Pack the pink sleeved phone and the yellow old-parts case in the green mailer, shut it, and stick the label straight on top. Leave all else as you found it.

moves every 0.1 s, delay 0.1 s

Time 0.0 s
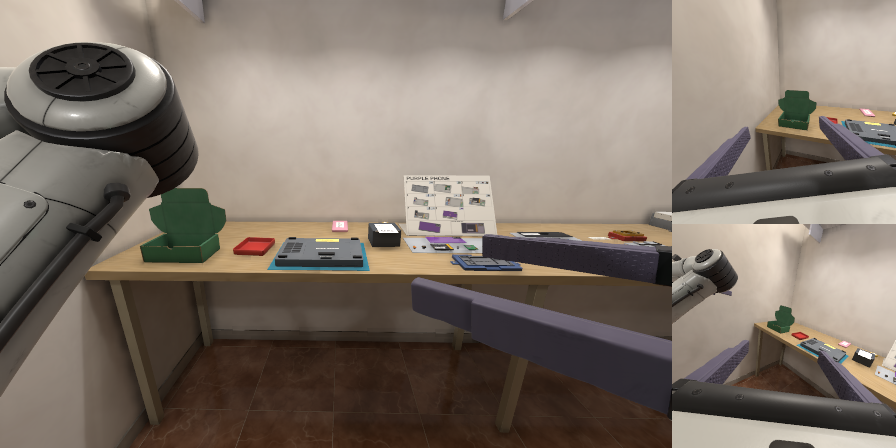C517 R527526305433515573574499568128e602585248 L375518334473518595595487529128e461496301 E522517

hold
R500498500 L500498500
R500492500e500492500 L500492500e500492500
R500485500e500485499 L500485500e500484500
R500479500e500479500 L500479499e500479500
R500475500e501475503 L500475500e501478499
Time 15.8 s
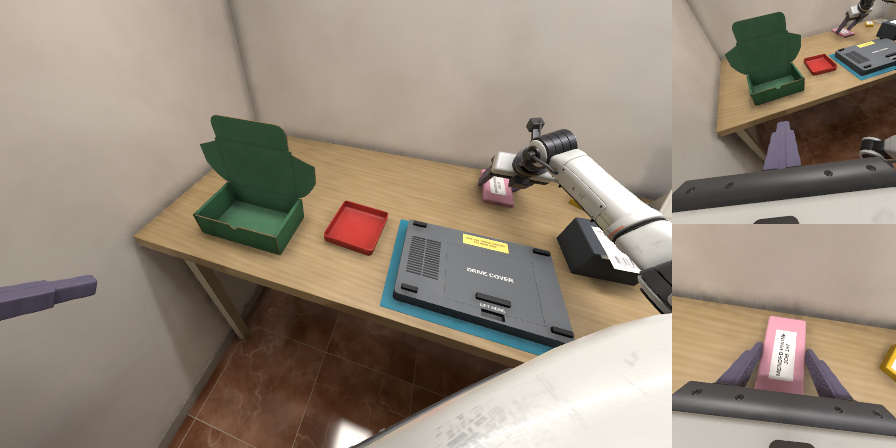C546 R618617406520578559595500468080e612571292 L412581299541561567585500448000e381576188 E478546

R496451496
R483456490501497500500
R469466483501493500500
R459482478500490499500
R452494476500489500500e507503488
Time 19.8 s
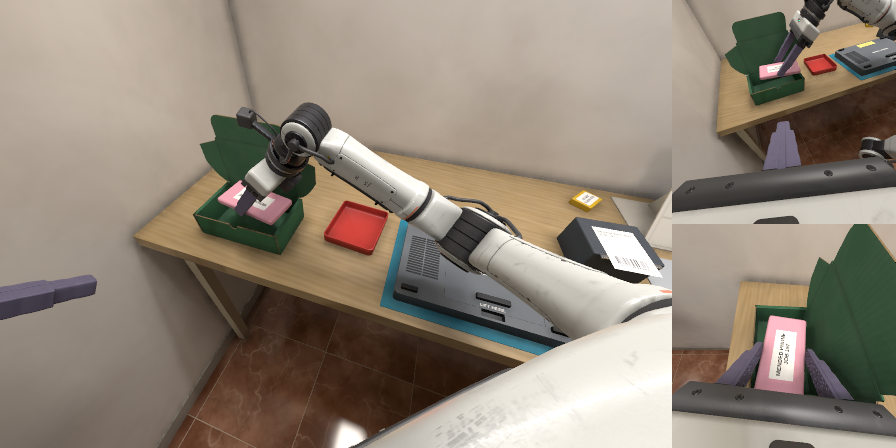C546 R451597364445577532547497588079e551575316 L412581299541561567585500448000e381576188 E478546

R487517511
R485524512
R489527510
R494528506
R498526503
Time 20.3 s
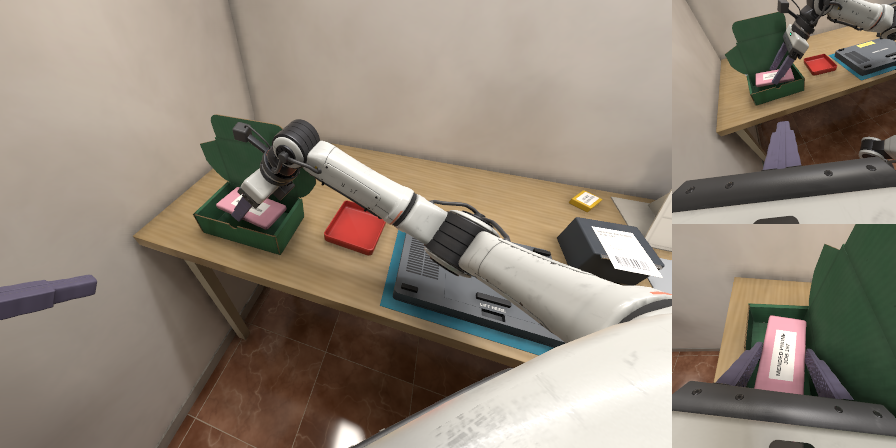C546 R446607369445578532547497588079e547576314 L412581299541561567585500448000e381576188 E478546

R500521501
R501516500500499500510
R500508500500500500508
R500501500
hold
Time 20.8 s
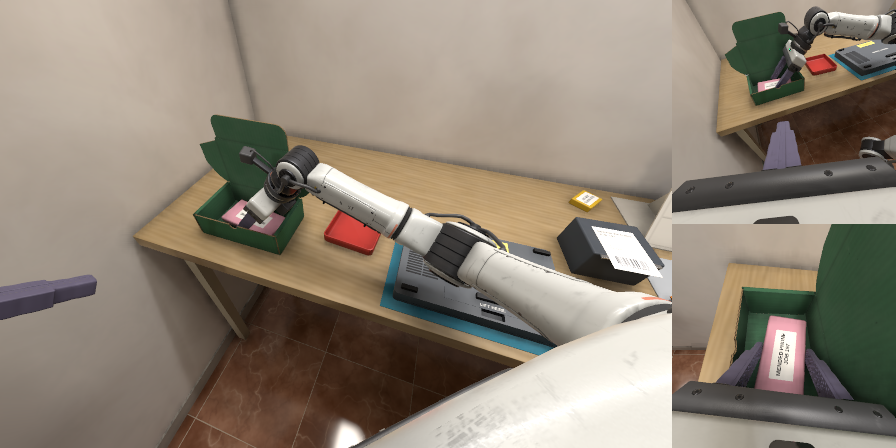C546 R445617370445577532547497588080e546580312 L412581299541561567585500448000e381576188 E478546

hold
hold
hold
hold
R508489495
R515476491e514500501
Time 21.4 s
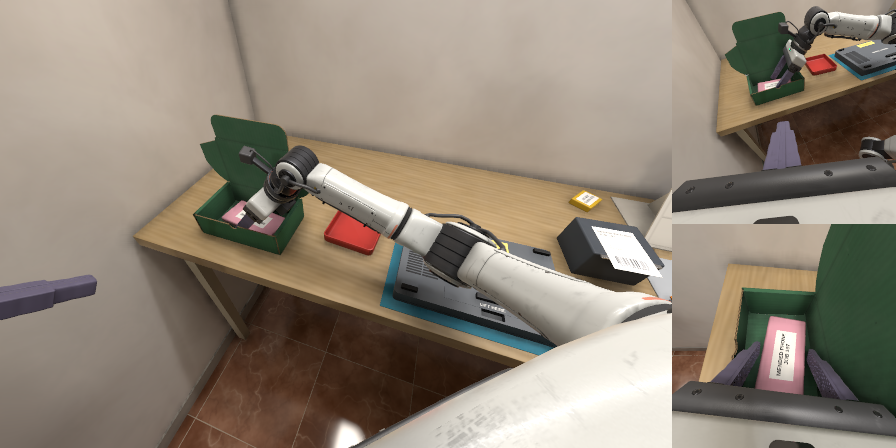C546 R446617369445577532547497588087e547580312 L412581299541561567585500448000e381576188 E478546

R518465488
R518459485500500500490
R520457482500502500500
R524461479500506499500
R535476479500512500500
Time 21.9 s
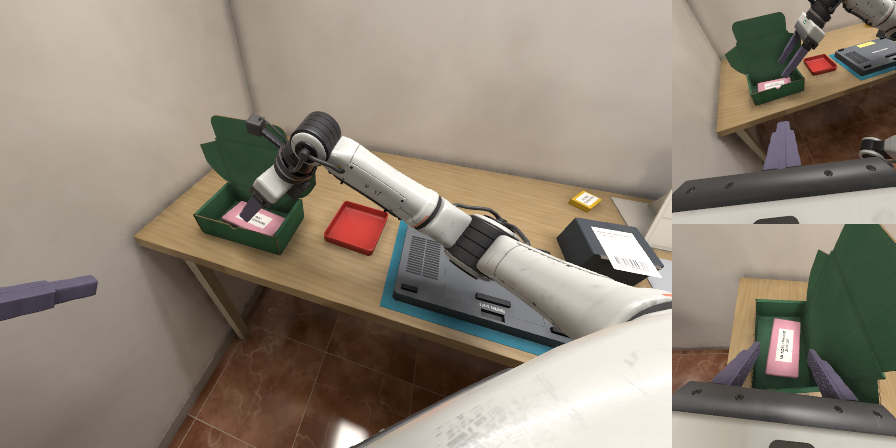C546 R456597361446577534549496587086e555578314 L412582299541561567585500448000e381576188 E478546

R545493480500516500500
R552503483499518500500
R554504486499519500500e531512486
R556504491500519500500
R558504495500519500500e538499489
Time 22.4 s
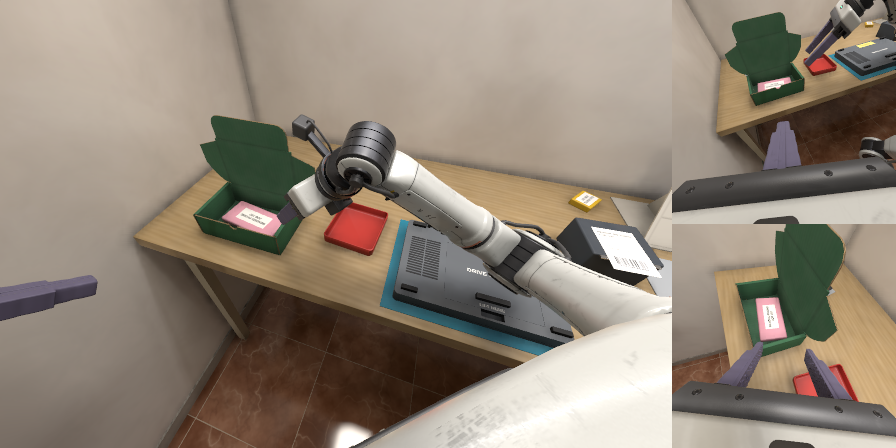C546 R482593352458576549573497568077e571582310 L412582299542561567585500448000e381576188 E478546

R559504499500519500500e543490491
R559504503499518500500
R559503506499517500500
R558503507500517499500
R558503508500517499500
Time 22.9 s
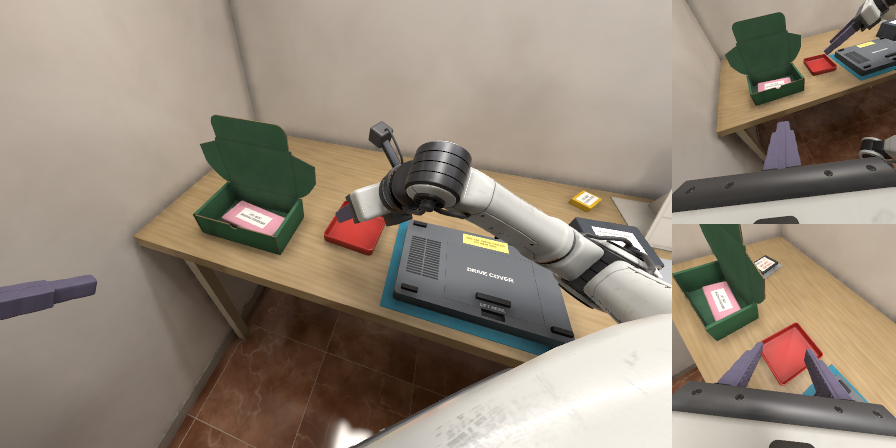C546 R514595353476576560592498540077e594579303 L412581299541561567585500448000e381576188 E478546

R558503510500516500500
R557503512500515500500
R557503512500515500500
R557503513500515500500
R556503514500515499500
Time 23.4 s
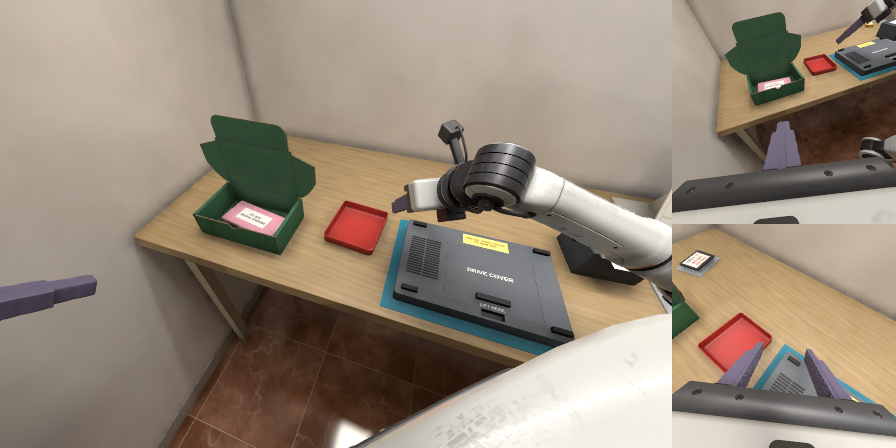C546 R545596359494576565599498511077e615568291 L412581299541561567585500448000e381576188 E478546

R553503514500514499500e523468482
R551503513500513500500e521463482
R547502512500512500500
R544502512501511500500
R544503512501511500500
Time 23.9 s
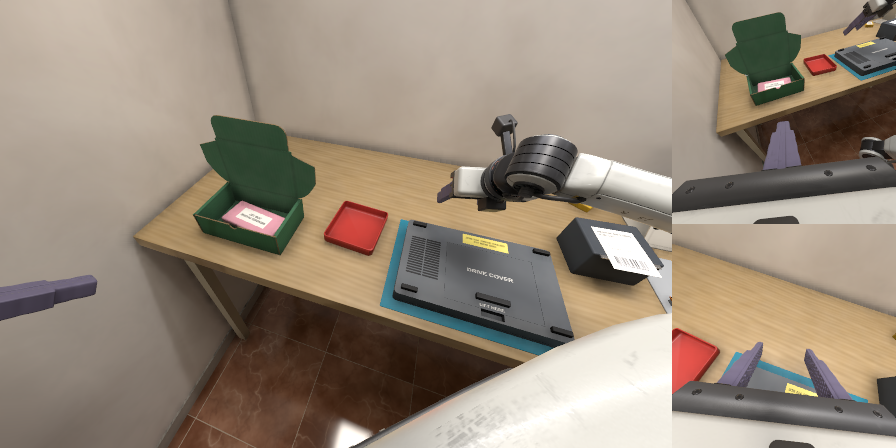C546 R573598367510576564599498487077e627550281 L412581299541561567585500448000e381576188 E478546

R550504512500512499500
R555503514500513499500
R556504514500514500500
R555504514500514500500
R555504514501514499500e500500499
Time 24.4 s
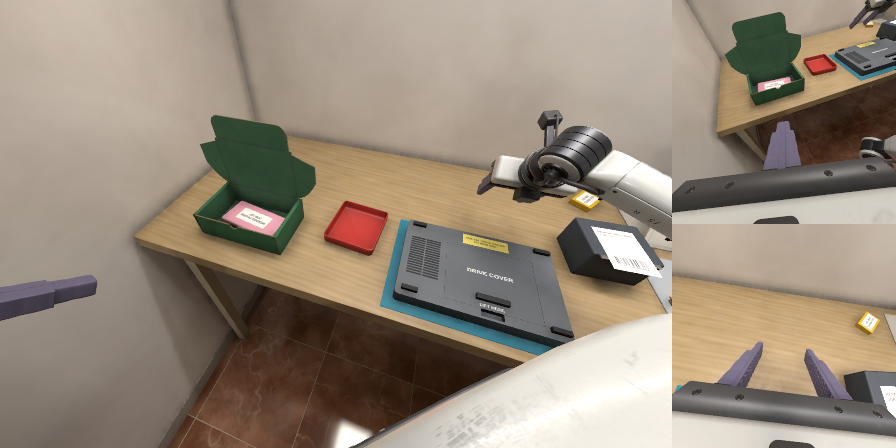C546 R601600374524576560593499464077e627560273 L412581299541561567585500448000e381576188 E478546

R555505514501514499500e501495502
R556505513501514500500
R556505513500514500500
R555505513500514500500
R554505512501514499500
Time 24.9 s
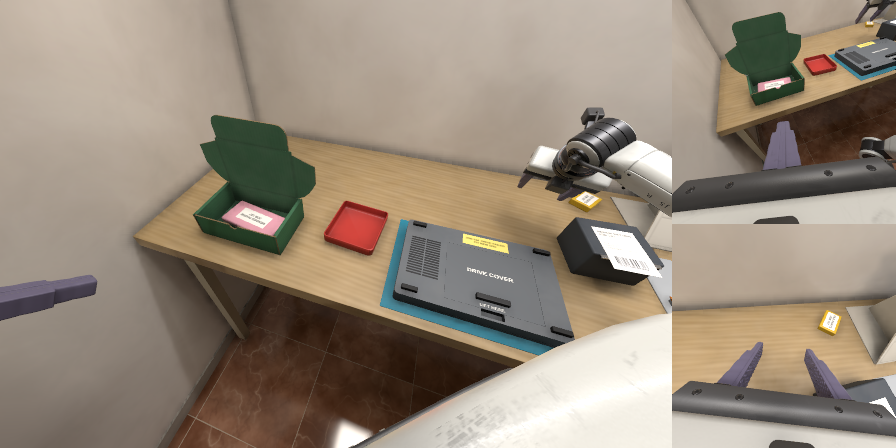C546 R631603382539576552581499441077e627558275 L412581299541561567585500448000e381576188 E478546

R554506510501514499500
R555506509501513500500
R554505508501513500500
R549505507501513500500
R539505506500510500500
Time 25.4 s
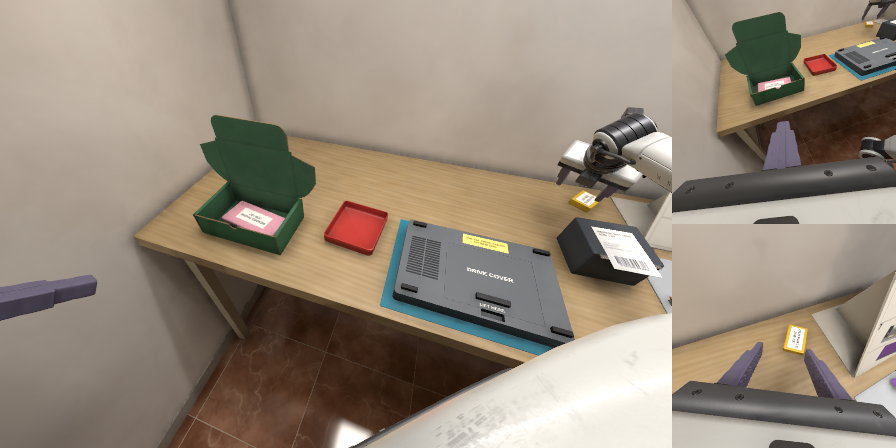C546 R661606387551576541563500422077e625553283 L412581299541561567585500448000e381576188 E478546

R529505505500507499500
R516502503500504499500
hold
R500499501
hold
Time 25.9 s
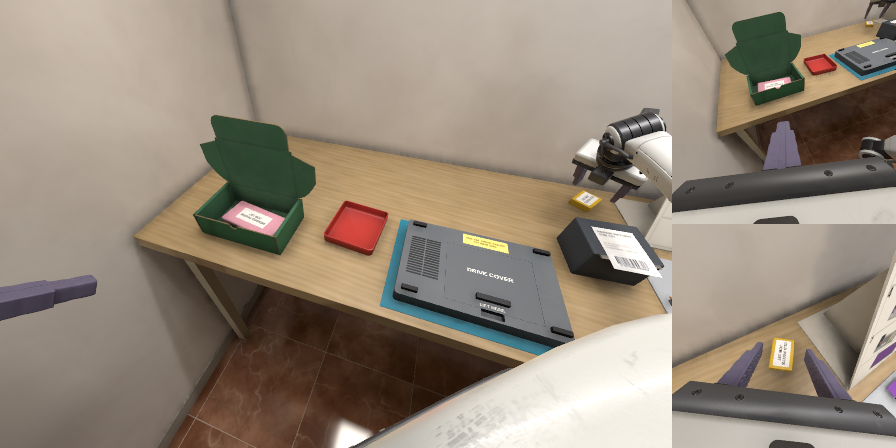C546 R672608389554576536556500417077e619558291 L412581299541561567585500448000e381576188 E478546

R500501501
R503510503
R506520506500500500484
R506525506
R505522504e492504507
